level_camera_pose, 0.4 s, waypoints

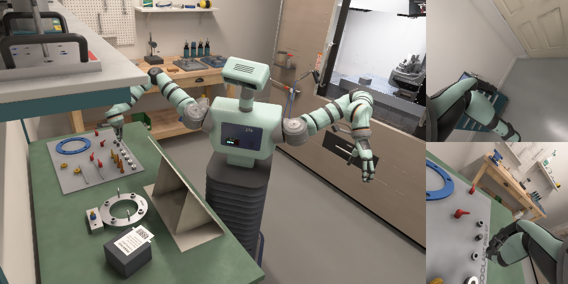R -470 792 1372, 0 100 0, -8 0 100, 8, tips 13 28 104, 20 48 106, 6 49 105. L 538 577 836, 0 100 0, -18 0 98, 81, tips 13 10 103, 18 -89 104, 3 -90 105. Base. Camera 882, 2 50 87, 100 -5 0
R383698593500600500492500600008t500500500i500500500m500500500 L635644459500600500482500598081t500500500i500500500m500500500 B500500500

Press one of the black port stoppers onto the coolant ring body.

R384688579499600500464500593000t501515494i498491497m499492497
